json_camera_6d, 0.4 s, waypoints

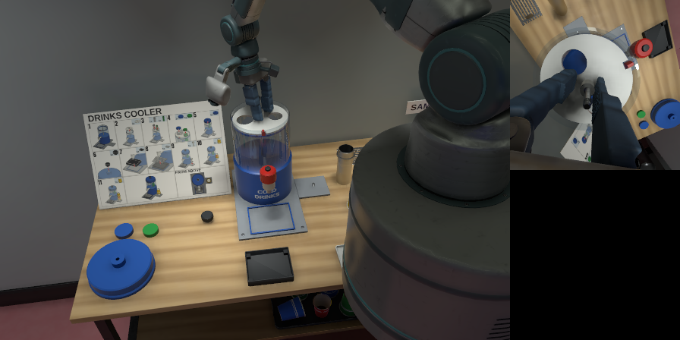R 10 -154 1203, 20 82 54, -62 53 -58, 31. Base. Camera 936, -6 -77 -64
{"arm": {"position": [0.010, -0.154, 1.203], "rotation": [0.764, 0.220, -0.607, -0.615, 0.533, -0.581], "gripper": 0.031}, "base": [0.000, 0.000, 0.000]}

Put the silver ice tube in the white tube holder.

{"arm": {"position": [0.008, -0.162, 1.194], "rotation": [0.764, 0.222, -0.606, -0.615, 0.533, -0.581], "gripper": 0.031}, "base": [0.000, 0.000, 0.000]}
